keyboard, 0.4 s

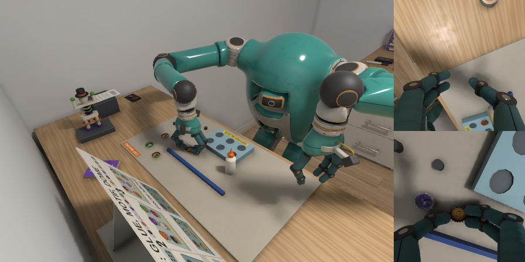R -53 548 636, 1 100 0, 92 0 -39, 22, tips 0 -23 129, 12 17 130, -12 16 130. L 259 439 390, 1 100 0, -97 1 -25, 34, tips 0 26 146, 12 -25 146, -12 -25 147. Base. Camera 557, -3 59 81, 100 5 0

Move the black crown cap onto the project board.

R> z2 thumb 0 -5 2 index 0 4 1 middle 0 4 1
